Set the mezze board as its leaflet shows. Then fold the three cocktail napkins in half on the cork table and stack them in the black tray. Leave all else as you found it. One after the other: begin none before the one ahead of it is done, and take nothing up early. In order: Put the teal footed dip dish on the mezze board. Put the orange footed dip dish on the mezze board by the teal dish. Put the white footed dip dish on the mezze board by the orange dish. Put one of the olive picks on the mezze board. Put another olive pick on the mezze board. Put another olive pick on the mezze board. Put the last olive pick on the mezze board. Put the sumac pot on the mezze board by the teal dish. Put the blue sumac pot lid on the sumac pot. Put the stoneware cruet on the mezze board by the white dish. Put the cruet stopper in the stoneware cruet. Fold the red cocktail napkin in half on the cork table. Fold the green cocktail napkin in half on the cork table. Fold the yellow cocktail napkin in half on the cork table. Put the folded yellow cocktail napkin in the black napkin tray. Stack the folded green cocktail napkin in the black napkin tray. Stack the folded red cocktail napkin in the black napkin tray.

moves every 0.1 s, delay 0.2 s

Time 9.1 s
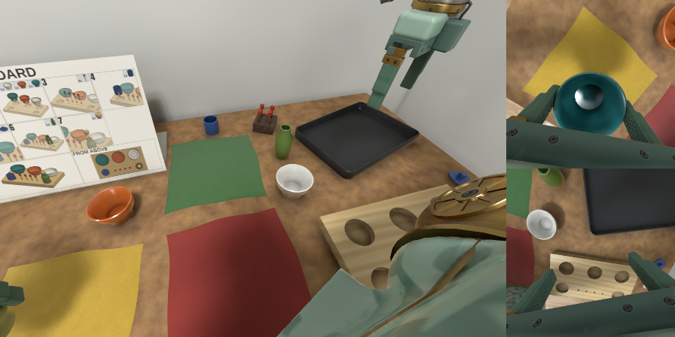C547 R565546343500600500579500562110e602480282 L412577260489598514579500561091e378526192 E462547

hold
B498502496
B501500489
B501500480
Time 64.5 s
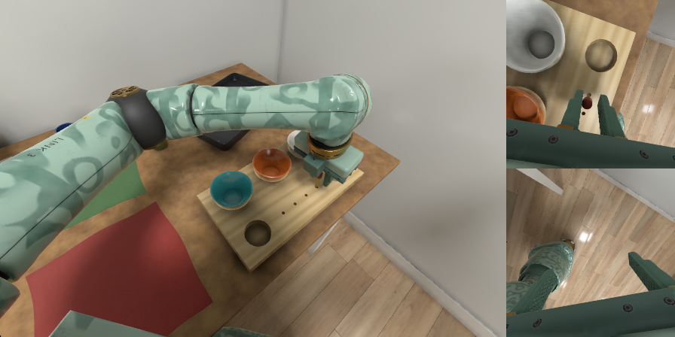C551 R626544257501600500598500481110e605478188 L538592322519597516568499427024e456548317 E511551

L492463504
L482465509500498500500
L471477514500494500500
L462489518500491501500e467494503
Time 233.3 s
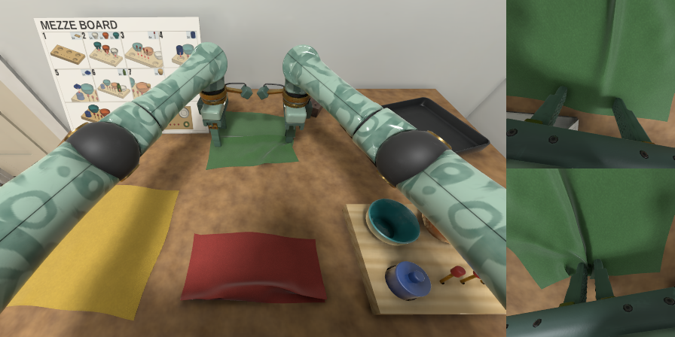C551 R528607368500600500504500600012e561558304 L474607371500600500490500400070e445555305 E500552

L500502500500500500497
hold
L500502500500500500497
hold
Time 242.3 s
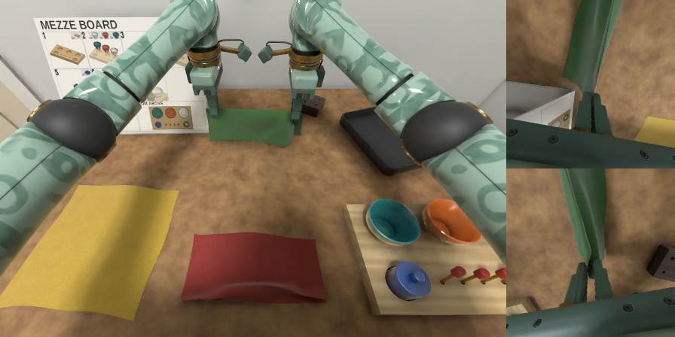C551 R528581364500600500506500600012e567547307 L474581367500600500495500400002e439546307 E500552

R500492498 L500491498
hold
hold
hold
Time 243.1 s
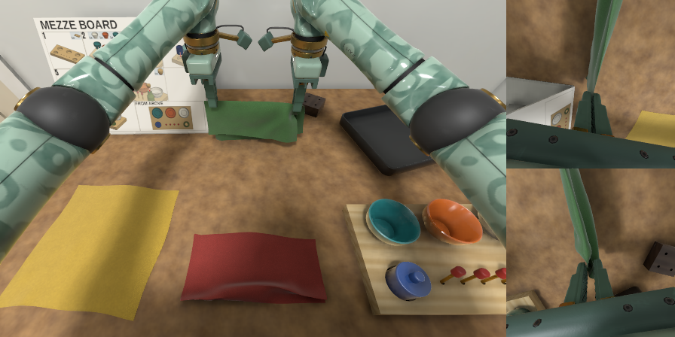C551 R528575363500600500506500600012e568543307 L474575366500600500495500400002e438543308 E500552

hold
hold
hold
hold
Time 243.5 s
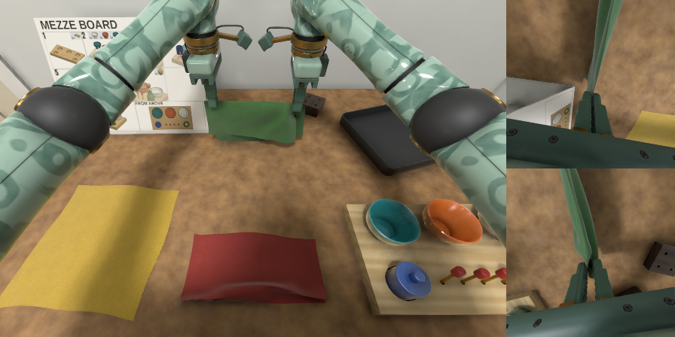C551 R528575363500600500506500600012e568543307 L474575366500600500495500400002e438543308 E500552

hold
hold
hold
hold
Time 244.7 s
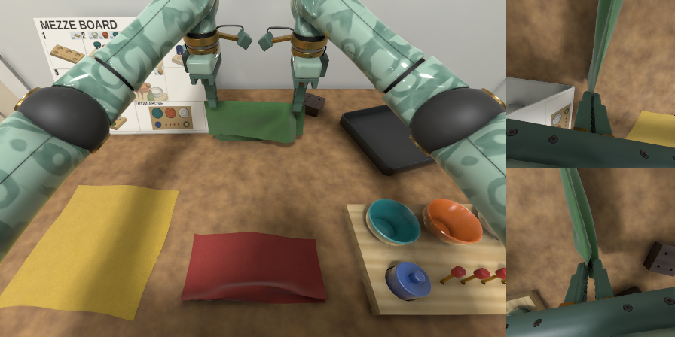C551 R528575363500600500506500600012e568543307 L474575366500600500495500400002e438543308 E500552

R500508489502500500500 L499508488502500500500
R500511486502500500500 L500510486503500500500
R500512484503500500500 L500511485503500500500
R500513484503500500500 L500512484503500500500
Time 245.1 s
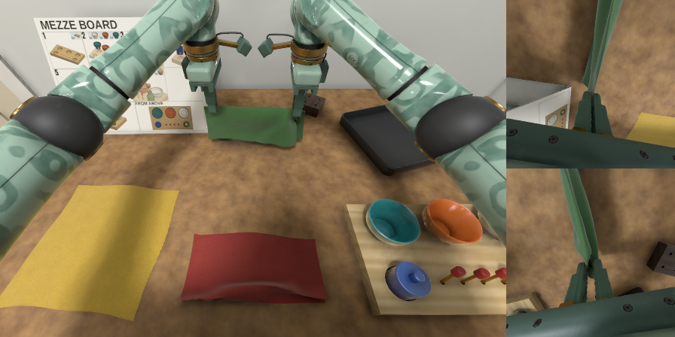C551 R528578360500600502506498600012e572546306 L474578363500600502495502400002e434547307 E500552

R500512484503500499500 L500513484503500500500
R500512484504500500500 L500512485503500500500
R500512484505500500500 L500511485504500499500
R500512484504500500500 L500512484505500499500
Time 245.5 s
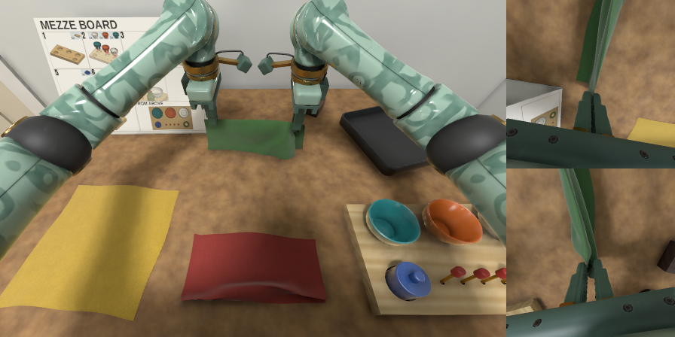C551 R528583354500600507506493600012e578552304 L474583357500600507495507400002e426553305 E500552

R500512485504499500500 L500512485505500500500
R500512485505500500500 L500512485505500500500
R500511485506500500500 L500511485505500500500e491518491
R500511484506500499500 L500512485506500499500e491519490
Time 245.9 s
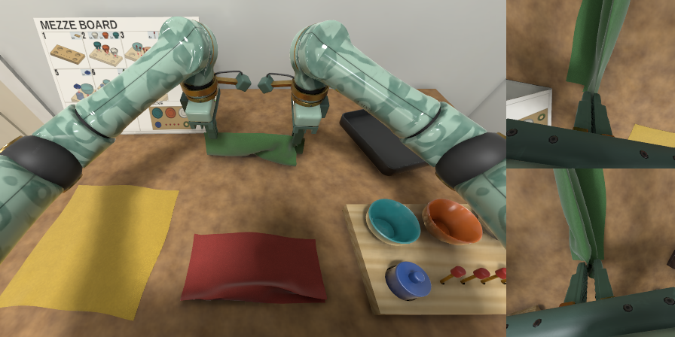C551 R528588347501599514505486599012e584557301 L474588350501599514495514401002e421559302 E500552

R500512485506500499500 L500512485506500499500e491517489
R500512485506500500500 L500512485506500500500e491516489
R500512485506500500500 L500511485506500500500
R500512485506500500497 L500512485506500500500
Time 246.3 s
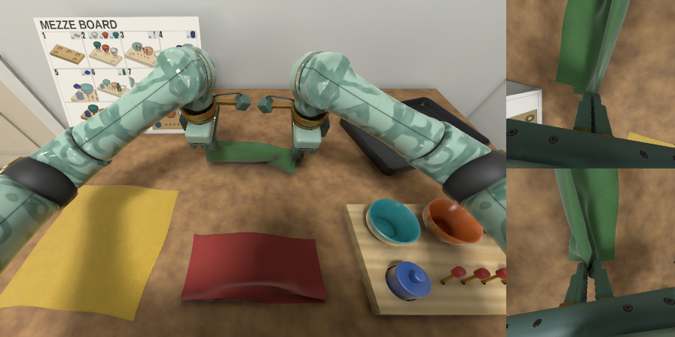C551 R528593341502597523506477597012e588563298 L474594344501597523495523403002e416566297 E500552

R500511485507500499506 L500511485507500500500
R500511485507499499506 L500511485507500500500
R500511485507500500500 L499511486507500499500
R500511486507500500500 L500511487507500499500
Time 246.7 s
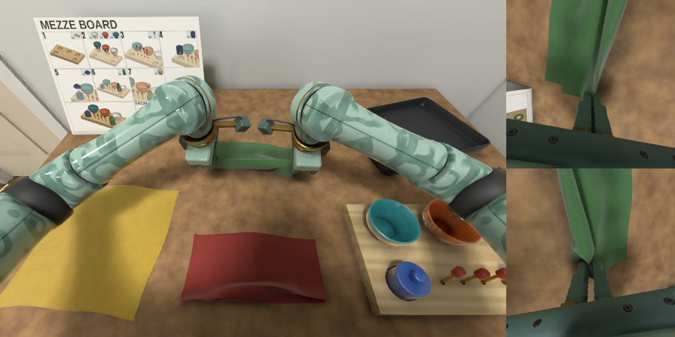C551 R528599335502595532506468595010e591568293 L475599338501595532495532405002e413573293 E500552

R500509488506500500500 L500510488506500500500
R500506491504500499500 L500507491504500500500
R500504494502500499500 L500504494503500500500
R500503497501500500500 L500502497
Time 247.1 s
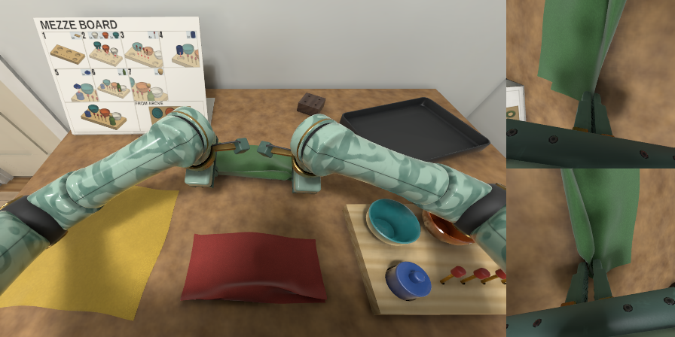C551 R528603330502591541505458591009e594573289 L474603333502591541495541409002e410579287 E500552

hold
hold
hold
R500498498498500500525 L500499498498500500532
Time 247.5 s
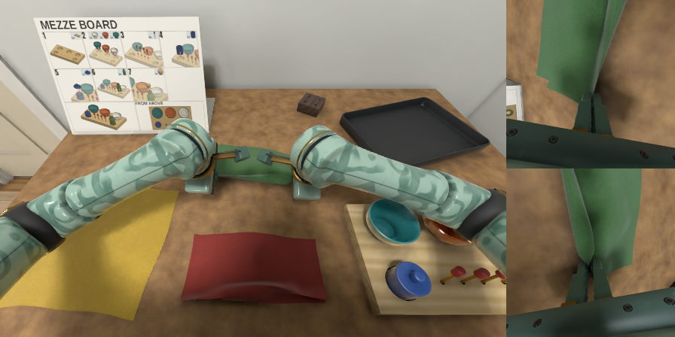C551 R528605328502590543505457590009e594575288 L475604331502590544495544410002e409580286 E500552

R500497497496500500500 L500498496495500500500
R501496495492500500500 L500496495492500501500
R500496493489500501500 L500495494490500501500
R501496494490500501500 L500496494490500500500
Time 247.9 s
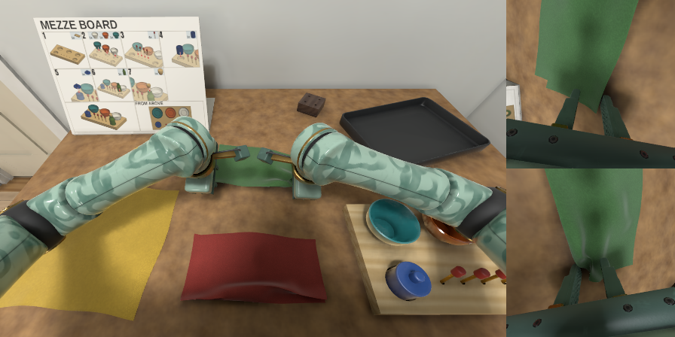C551 R528604328502591541505459591034e594574289 L475604331502591541495541409034e409579287 E500552

R500497495493500500500 L500497495493500500500
hold
R500499499499500500500 L500498499499500500500
L500499499
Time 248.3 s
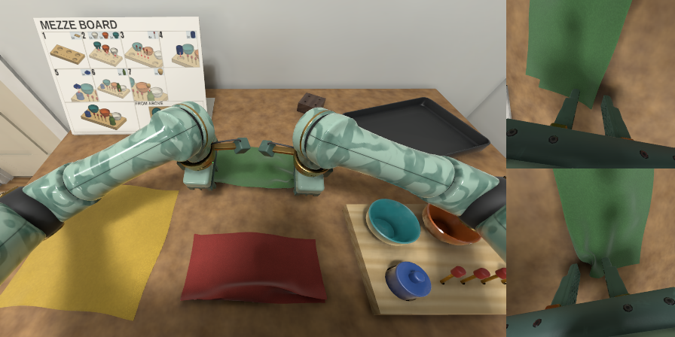C551 R528603325501596529505471596034e594570291 L474603328502596529495529404034e410575290 E500552

hold
hold
R500496500498500500500 L500496500498500500500
R500492501497500500500 L500492501497500500500e503493506
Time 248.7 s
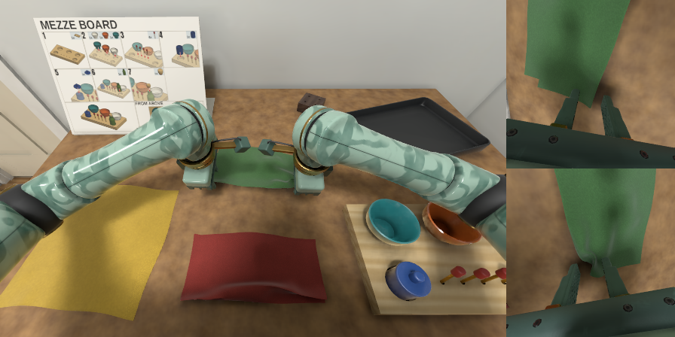C551 R528603325501596528505472596034e594569292 L474603328502596528495528404034e410574290 E500552

R500486502494500500500 L500486502494500501500e503486510
R500481502492500500500 L500480502492500501500
R500477503491500501500 L500477502491500501500
R500478502491500501500 L500478502491500500500
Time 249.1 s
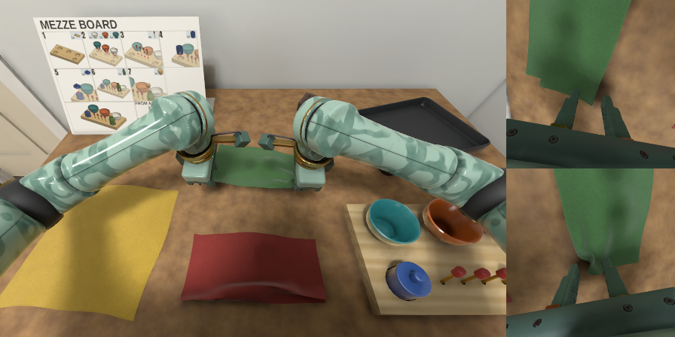C551 R528600326501597523505477597034e594566294 L474600329501597523495523403034e410571293 E500552

R500482502493500500500e496484507 L500482502492500500500
R500488501495501500500 L500488501495500500500
R500494500 L500494500
hold
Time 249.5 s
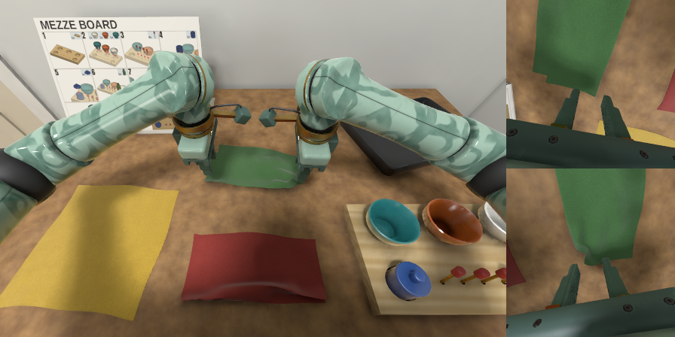C551 R528591327501599511505489599034e593557298 L474591330501599511495511401034e411560298 E500552

L500499500500500500500
hold
hold
Re503490502
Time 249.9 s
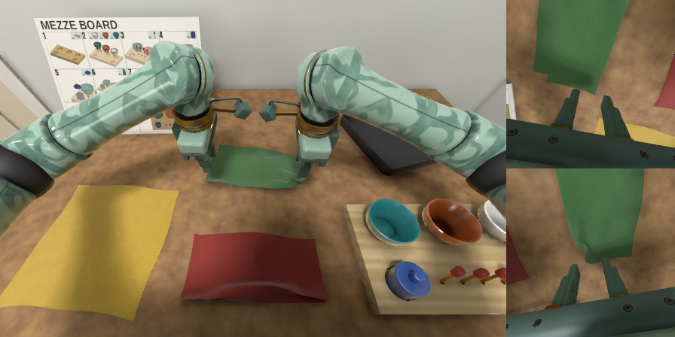C551 R528590327500600509506491599034e593556298 L475590330501600509495509401034e412558299 E500552

Re506480503
Re507474503
Re506473502
Re504481501
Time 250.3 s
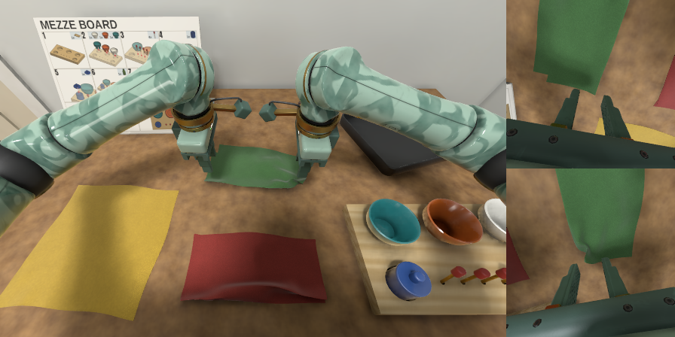C551 R528590327501600509506491599034e594552299 L475590330500600509495509401034e412558299 E500552

hold
R501500500
hold
hold
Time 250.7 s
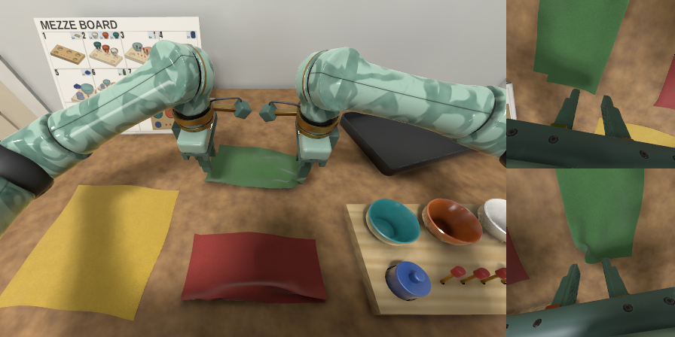C551 R528590327500600509506491599034e596544299 L475590330500600509495509401034e412558299 E500552

R498501499 L500502500500500500522
R496504499 L500505501
R493508498 L500509502500501500500
R490511498501501500500 L501512503
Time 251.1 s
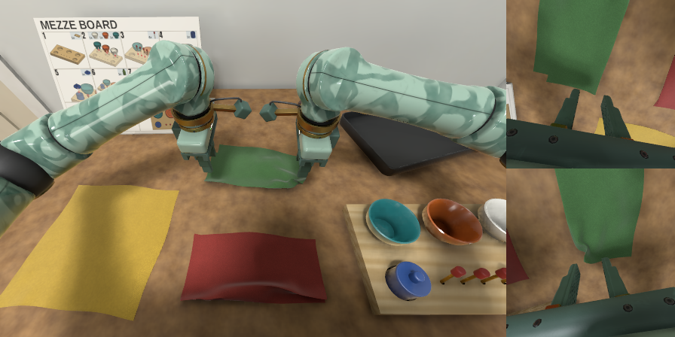C551 R528590327500600509506491599034e595544299 L475590330500600509495509401046e412559299 E500552

R487514498 L501515504500501500500
R487516498501501500500 L501516505500501500500e507517496
R488516497 L501516504500501500500e507518495
R489513497501501500500 L501514504500501500500
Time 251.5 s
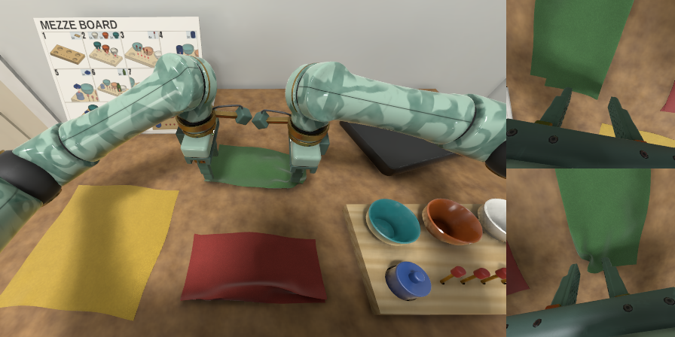C551 R524595327500600509507491599034e592547300 L475595332501600508494508401056e413563298 E500552

R491509498 L501510503
R495506499 L501506502
R498503499
hold
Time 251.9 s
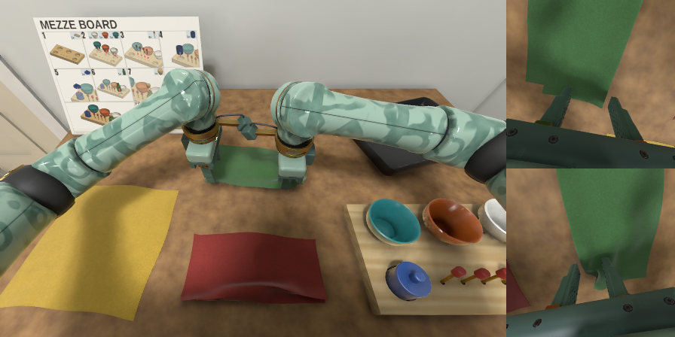C551 R519600326501599510508490599034e588551301 L475601334501600508492508401056e415569296 E500552

hold
hold
R500501500 L500501499
R500503499 L500503499
R499506499 L500506498
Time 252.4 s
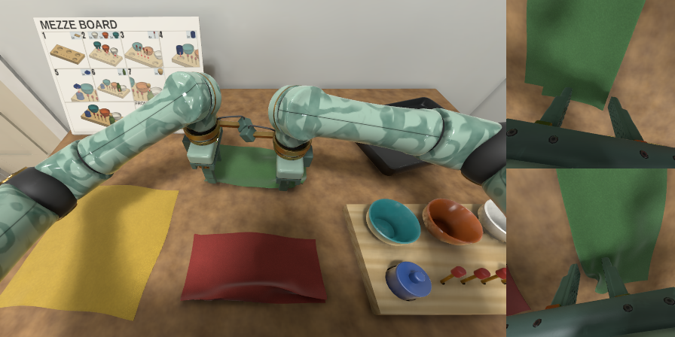C551 R519601326501599510508490599034e588552301 L475602334501600508492508401056e416569296 E500552

R499508499 L500508498
R499509499 L500510498
R499509499 L500510498
R500507499 L500507499
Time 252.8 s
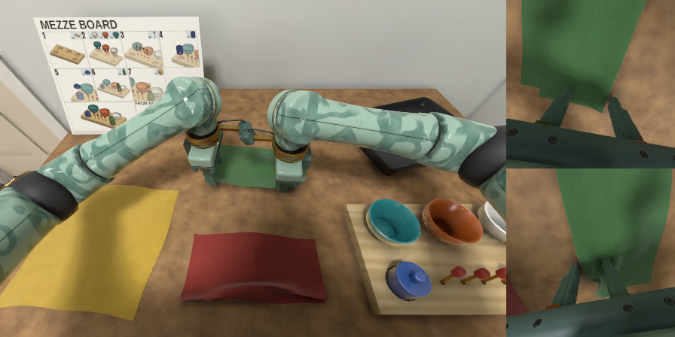C551 R519603326501599510508490599034e588553301 L475604333501600508492508401056e416571295 E500552

R500504499 L500504499
hold
hold
hold
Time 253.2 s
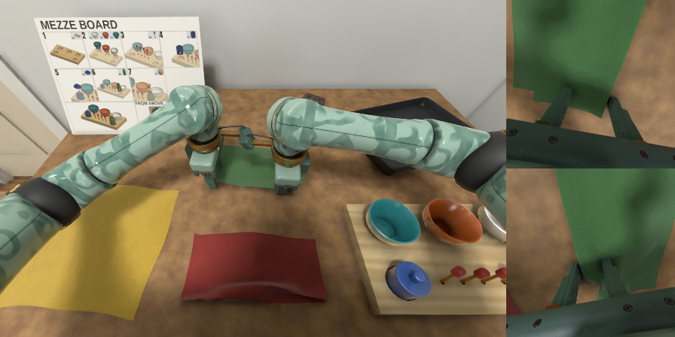C551 R518606326501599510508490599034e587555301 L475607333500600508492508401056e416573294 E500552

R500502500500500500497 L500502499500500500497
R500502501
R500502502500500499497 L500501500500500500497
R500502503
R500501503501500500497 L500501501501500500497
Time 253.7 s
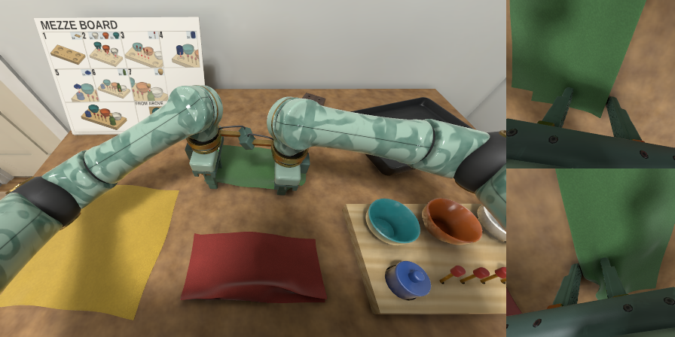C551 R518606326500600510508490599032e587556301 L475607333500600507492507401053e416573294 E500552

hold
R500501503501501500497 L500501501501500499497
hold
R500501503501500500497 L500501500500500500497
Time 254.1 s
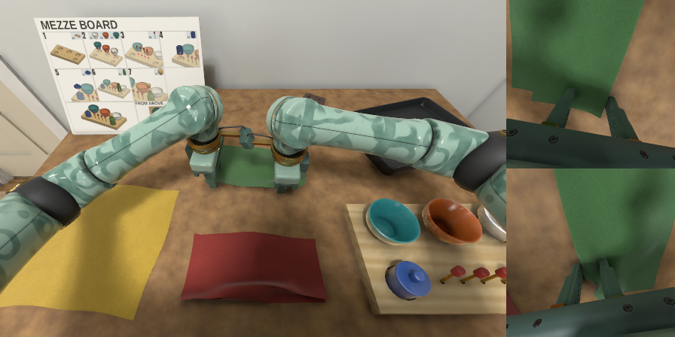C551 R518606326501600510507490599026e587555301 L475607333500600508492507401047e416573294 E500552

R500501503
R500501502500500500497 L500501501500500500497
R500501502
L500501500501500500497
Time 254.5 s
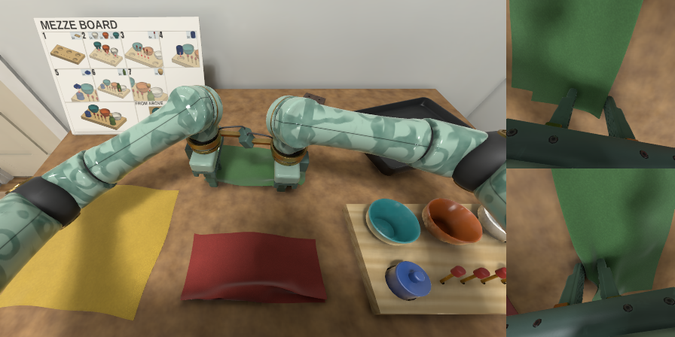C551 R518606327501599510508490599021e587555301 L475607333500600507492507401042e416573294 E500552

hold
L500501500
R500501501501501500497 L500501500500500499497
hold
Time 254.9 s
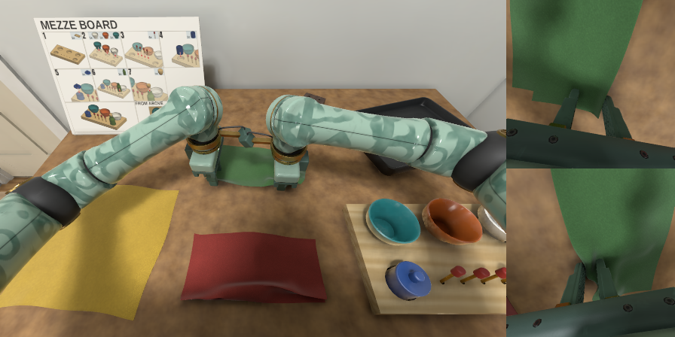C551 R518606327501600510508490599018e587555301 L475607333500600508492508401036e416573294 E500552

R500501501500500500497 L500501501500500500497
hold
R500501502500500500497 L500501502501500500497
hold
